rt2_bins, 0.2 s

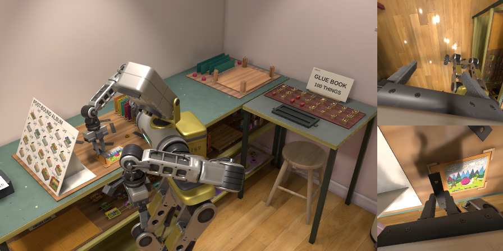R 251 -342 78, -8 20 -98, -94 -35 1, 22. L 271 379 329, 0 0 -100, 0 -100 0, 110. Base. Camera 472 1224 1185, -34 -77 -54, -91 41 -1

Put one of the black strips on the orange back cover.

0 128 128 115 128 128 128 217 128 128 128 128 128 128 0 128 128 128
